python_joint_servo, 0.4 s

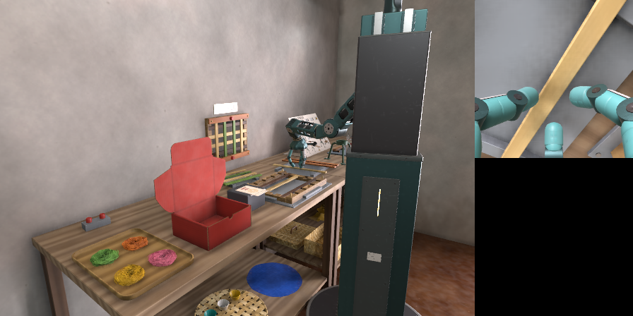R joints -59 36 59 -38 -82 -107, 400 406 45, 0 0 -100, -98 22 0, 35, tips 0 -25 153, 22 13 153, -22 13 153. Torso joints 713. Base. Camera -1279 55 492, 89 39 -23, 39 -92 -3
arm.servo_j([-1.034, 0.621, 1.028, -0.668, -1.434, -1.865])
arm.gripper.move(0.035)
arm.move_thumb(0.000, -0.025, 0.153)
arm.move_index(0.022, 0.013, 0.153)
arm.move_middle(-0.022, 0.013, 0.153)
torso.move(0.713)
base.move(0.000, 0.000, 0.000)

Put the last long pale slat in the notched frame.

arm.servo_j([-1.034, 0.628, 0.956, -0.676, -1.382, -1.823])
arm.move_index(0.022, 0.012, 0.153)
